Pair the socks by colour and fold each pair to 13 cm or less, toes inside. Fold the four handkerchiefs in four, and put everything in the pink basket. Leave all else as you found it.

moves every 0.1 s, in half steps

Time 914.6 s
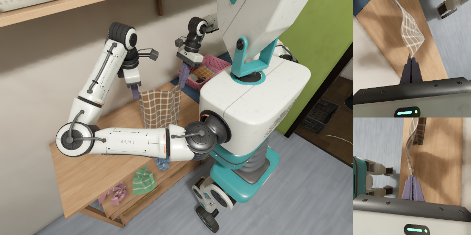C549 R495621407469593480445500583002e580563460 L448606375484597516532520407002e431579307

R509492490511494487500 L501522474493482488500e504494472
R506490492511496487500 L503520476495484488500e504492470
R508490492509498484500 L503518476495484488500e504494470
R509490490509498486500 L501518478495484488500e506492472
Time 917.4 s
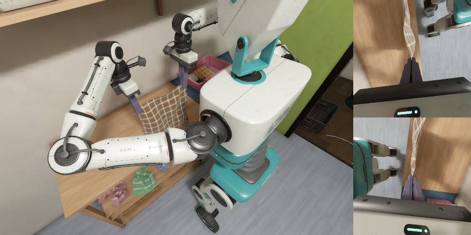C549 R498618404496600497439500579002e564552447 L449618365504600504561500421002e432579295

R489526519 L483524513
R489524519 L483524515
R487522521 L483522517
R485522523 L481522521
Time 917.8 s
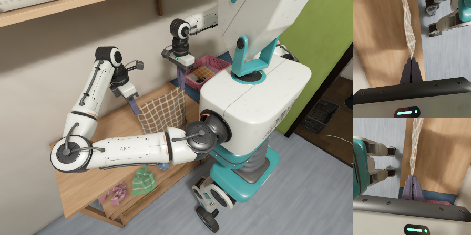C549 R495623408496600497439500579002e563556449 L445623369504600503561500421002e431581296

R483522525502500502500 L481522523502500502500
R481522525 L479522527
R476522529504500502500 L476522529502500502500
R474522531 L476522531504500502500
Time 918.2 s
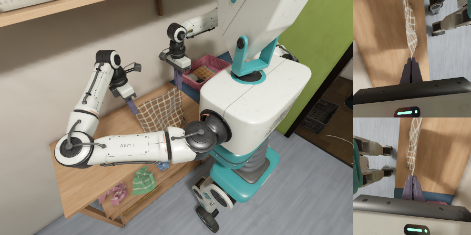C549 R491628414495600498439498579002e561559450 L440628375503600505561502421002e431583300

R474522533504500502500 L474522533
R474524535 L472524533504500502500
R472526535504500504500 L474526535504498504500e499502518
R472528535506500506500e494512500 L472528537506498506500e499502516
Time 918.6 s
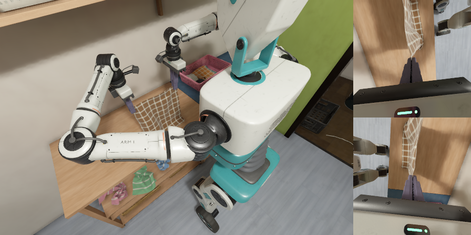C549 R485634422493600501439495579002e559563450 L434634382501600507562505421002e430584304

R472530537508500506500e492508500 L472530539508500506500e497508516
R470532538508500506500 L470534536508500504500
R470536538506500504500 L470536538508500504500
R470536538506500504500 L470536540508500506500
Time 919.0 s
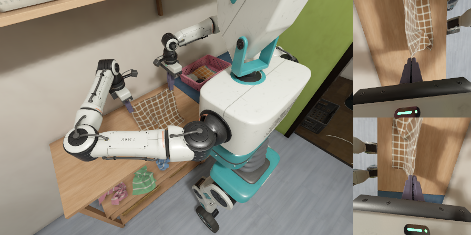C549 R478641430489599505440489579002e557566451 L428641391498599512561511422002e430587308

R470538538508500506500 L470536538508498506500
R470538538508500506500 L470536538508498506500
R472536539508500506500 L472536539508500506500
R472538537508502506500 L472538537508500506500
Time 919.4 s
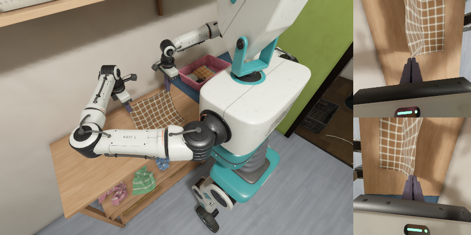C549 R472649439485598511440482578002e554571451 L421649399493598517561518423002e429590313

R472540535508502506500 L472540535508498506500
R470540536510500509500 L470540534510498507500
R472540537510500509500 L472542537510500507500e499514514
R474542535508500506500 L474542537510500507500e501512516
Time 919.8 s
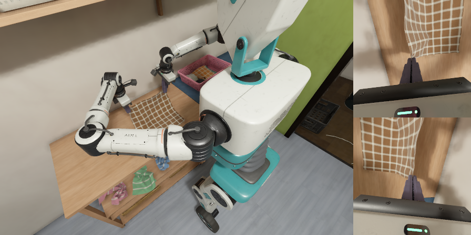C549 R466659447481597517442475577002e551577450 L415659407489597523560525424002e429594316

R472544535508500506500 L472542535510500509500
R474540533508500506500e484520493 L474540533508500506500
R485522519506500504500 L485524519506498504500
R496506506 L496506506
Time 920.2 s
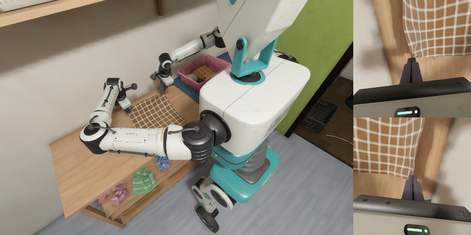C549 R461665452477595521443469576002e548581449 L411665413485595528560531426002e430597320

L500498500
hold
hold
R500500500
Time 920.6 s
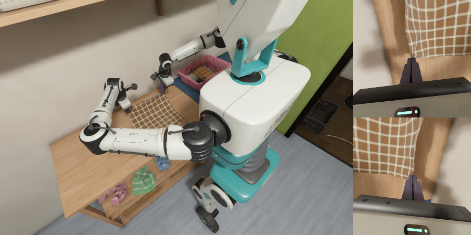C549 R461665452477595521443469576002e548581449 L411665413485595528560531426002e430597319

hold
hold
R513500483502500502500 L511500485
R524502465 L524500471502500502500
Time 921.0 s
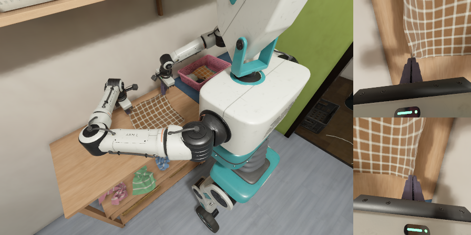C549 R463666450476595522443468576002e549580450 L412665411484595528560532426002e430597318

R530500460504500502500 L528502463504500502500
R530502462504502502500 L528504463504500502500
R530504462504500502500 L528504463504500502500
R530504462504500502500 L528504463504500502500
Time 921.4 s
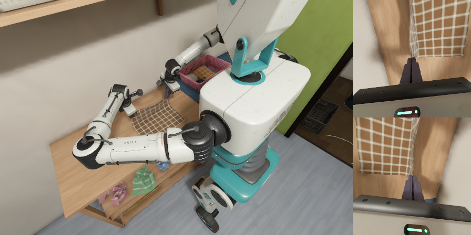C549 R470666441474593525444464575002e552577451 L418666403482593531559536428002e429598308

R530508462504500502500 L528508461504500502500
R530514462504500502500 L528516461504500502500
R530522462504500502500 L530524462504500502500
R530528460504500504500 L530528462504500504500
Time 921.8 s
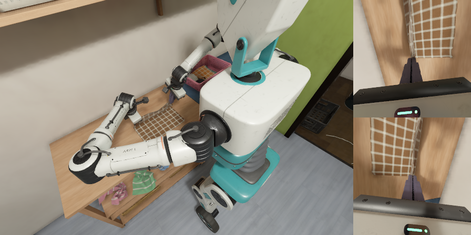C549 R476670432472592528445461574002e552575450 L425670394480592534558540429002e430599298

R530532462504500504500 L528530463504500504500
R528532463504500502500 L528532463504500502500
R526528467504502502500 L526528467504500502500
R524526469504502502500e483506487 L524526469504500502500
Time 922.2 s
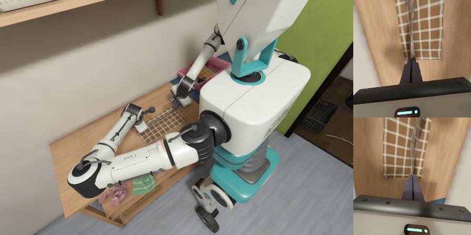C549 R482676424470590531447457573002e549577449 L431676387478590537557543430002e432601290

R524526471504500502500e483506487 L524526471504500502500e507500474
R521524473504500502500 L521526473504500502500
R519524477504500502500 L519522475504500502500
R515522479504500504500 L517522477502500502500
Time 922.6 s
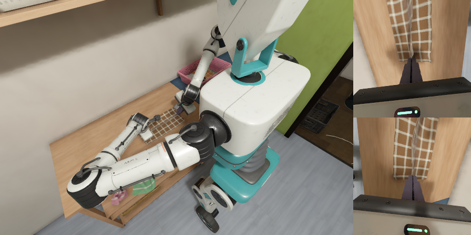C549 R487682419468589534448454572002e546579447 L435681381476588540556546432002e434602284

R515520481 L513520481502500502500
R513518483502500502500 L513520485502500502500
R511516485 L511518487502500502500
R511516487504500502500 L511514487502498502500
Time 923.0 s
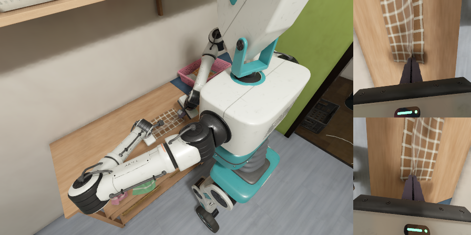C549 R490685415467587535449452571002e543583445 L438686377474587541556548432002e435603281

R509514488 L509512488504500502500
R506512492502500502500 L507512490504500502500
R504508496 L504508496
R502502498
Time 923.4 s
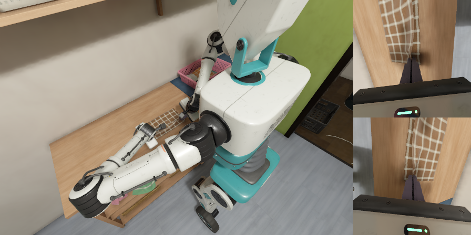C549 R491688414466587537449450570002e541585444 L439688376473586543555550433002e436604279

L500500500
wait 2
R500502500
R500502500502500500510 L500502500500500500510
R500502500502500500506 L500502500500500500506
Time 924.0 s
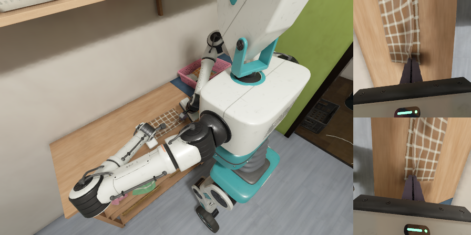C549 R491688414466586537449450570002e541585443 L439688376473586543555550433002e436604279

R500500500500500500500
hold
hold
hold
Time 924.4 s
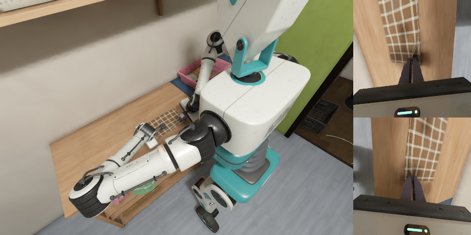C549 R491688414466586537449450570006e541585443 L439688376473586543555550433006e436604279

R500500500500500500506 L500500500500500500506
hold
hold
hold
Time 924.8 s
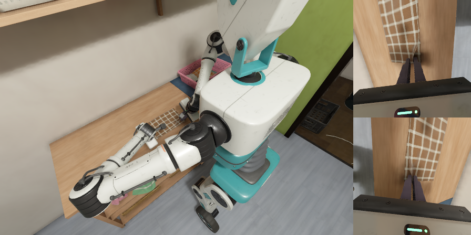C549 R491688414466586537449450570010e541585443 L439688376473586543555550433012e436604279

hold
hold
R500500500500500500506 L500500500500500500506
hold
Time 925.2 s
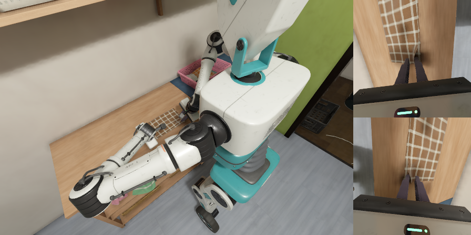C549 R491688414466586537449450570018e541585443 L439688376473586543555550433018e436604279

hold
R502496498 L502496496
R504492494 L504490494
R509484490 L507484490
R509480488 L509480488
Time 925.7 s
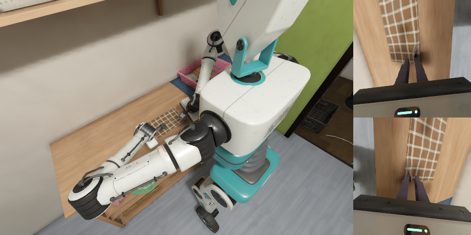C549 R492686412466587537449450570018e541584443 L440686374473586543555550433018e437603278

R507476490 L509478490
R506476492498500500503 L506476492500500500503
R506476498490502503500 L504476498498494496500
R506476504480504507505 L506476506497488490505
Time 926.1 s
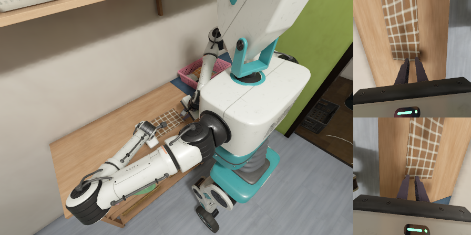C549 R493681411465587534450452572018e544581445 L442681373473587542557549434021e438602276

R509476511473504509500e561482549 L507476514497486488500
R513476515473504509503 L509474521499486490503
R517476517474506507500 L511474525499486490500
R519476519474506507500 L512474529497484488500
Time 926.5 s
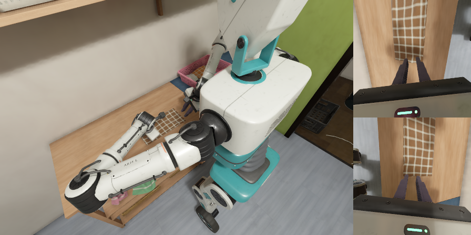C549 R496675414461590518456464582026e559578456 L444675377477590538568543440026e435600282

R519474523475504509500 L514476533497484488500
R519476523475504509504 L516480535497486490504
R519480521473504509500 L518486535497486490500
R517484521473506509500 L518492535499486488500
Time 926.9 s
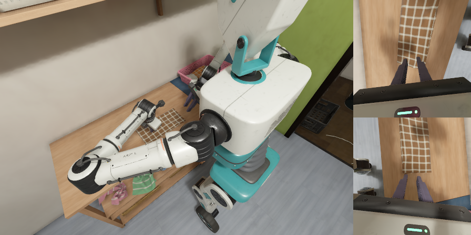C549 R500670419455589502460478589030e580578464 L447670384481593533578535447030e431601293

R517488523473506509500 L520496537499484488500
R515488523474504507504 L522498541497482488500
R513490523474504507500 L524500545497482486500
R511490525473504509500 L527502548497482486503
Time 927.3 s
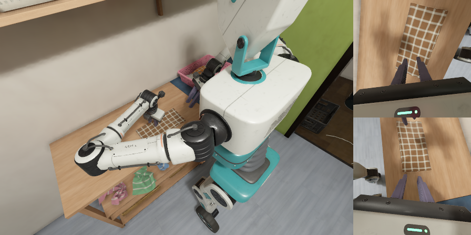C549 R504667423449585486465495593034e598580467 L452670393486595528587525458030e430602306

R509490527473506509500 L531504550497482486500
R509490527475506509503 L533504556497482486504
R508492529475504509500 L535504560497482486500e506504572
R508494530473504509500 L539506562497482486500
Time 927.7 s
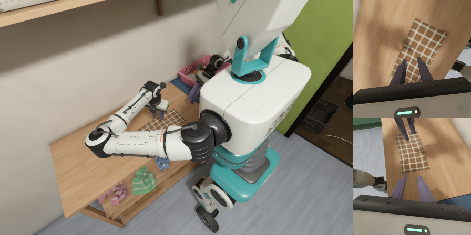C549 R506665429443577472468511594037e612585466 L459671405493597524594514470034e431604322

R506494530473504509500 L540508566499482486500
R506494530473504509503 L542508568499482486500
R506498532473504509500e528534494 L544512570499484488503
R506498530475504509500 L542514568499484488500
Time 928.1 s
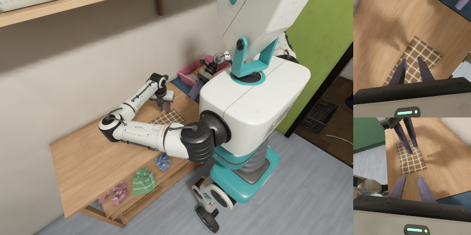C549 R507664437437566459470528591040e620594464 L469673420500598521598504483037e436607339

R503498518486504505500 L526510541498490492500
L507504512
R498498500500500500500
L500498500
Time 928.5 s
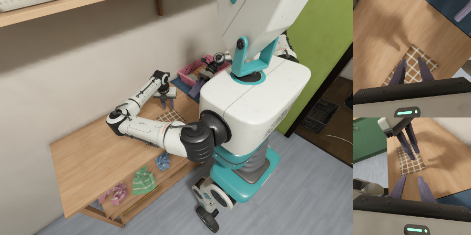C549 R508664439435562456471534590040e622596464 L472674426503598520599500487037e438608344

hold
hold
hold
L505518514
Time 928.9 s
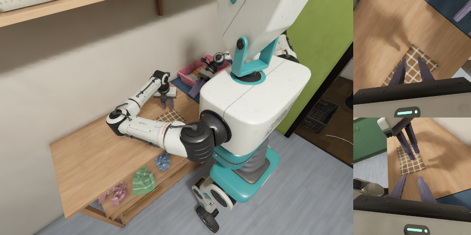C549 R508664439435562456471534590040e622596464 L472674426503598521599500487037e438608344

L510536529
L514540531
L513536525
L509530521
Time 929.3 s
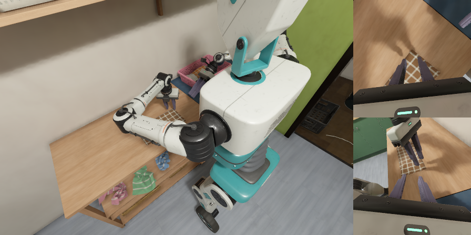C549 R508664439435562456471534590040e622596464 L475682432503598520599500487037e442612350

L505528516
L503524512
L502522508
L504520506
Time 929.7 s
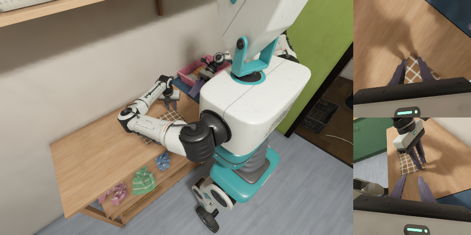C549 R508664439435562456471534590040e622596464 L476687435503598521599500487037e445615352

L502518504
L500512504
L500508502
L500504502500500500497
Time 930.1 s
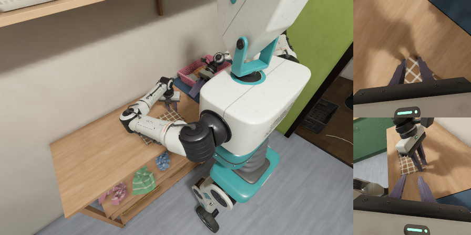C549 R508664439435562456471534590040e622596464 L476690435503598521599500487037e446616353

L500504500500500500496
L500504500500500500490
hold
hold
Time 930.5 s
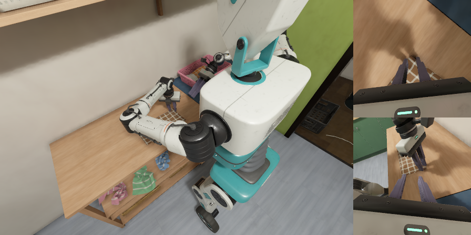C549 R508664439435562456471534590040e622596464 L476690436503598521599500487027e446616353

L500504500500498500503
L498504500500498500497
hold
L500504500500500500495
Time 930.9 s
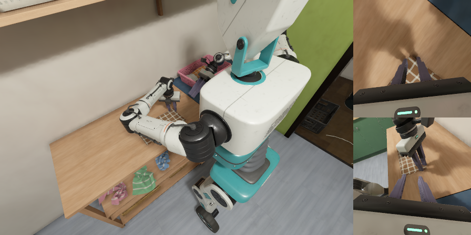C549 R508664439435562456471534590040e622596464 L476690436503598521599500488030e446616353

L500504498
L500504498500500500490
hold
L498504498500500502509
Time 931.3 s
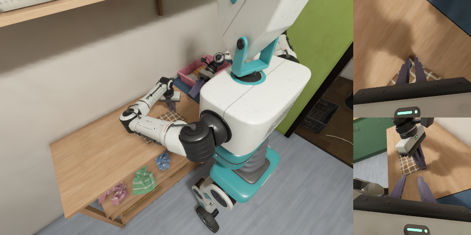C549 R508664439435562456471534590040e622596464 L476690436503598521599500487015e446616352

L498504498500500502504
hold
hold
L500504498498500500490
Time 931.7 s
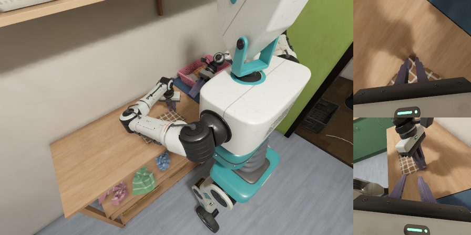C549 R508664439435562456471534590040e622596464 L476690436502598521599500487014e446616352

hold
L498504500500500500497
hold
hold
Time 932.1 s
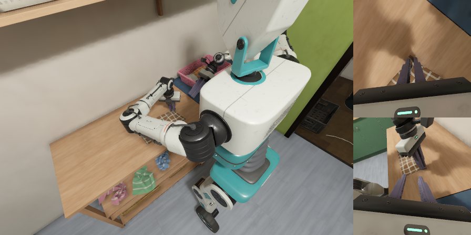C549 R508664439435562456471534590040e622596464 L476690436503598521599500487011e446616353

L498504498500500500494
L498504498500500500494
hold
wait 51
L500496498e498490504
